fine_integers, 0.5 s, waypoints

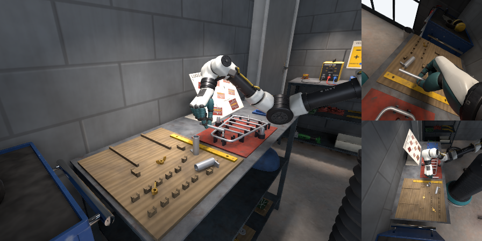R 543 -370 124, -16 18 -97, 77 63 -1, 0, tips 15 38 124, 16 58 125, 7 45 63, -11 43 56, -22 42 51. Base. Camera 721 271 393, -11 -93 -36, -99 12 -2
54259,-36952,12413,-12515,-26347,-1441,0,1507,3843,12399,1583,5810,12499,662,4476,6278,-1052,4261,5588,-2198,4177,5096,0,0,0

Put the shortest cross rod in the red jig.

45806,-46136,9912,-12417,-25852,-1765,14,1644,5187,11922,1794,4577,12049,657,4474,6262,-1075,4287,5551,-2125,4088,5164,-3,8,0
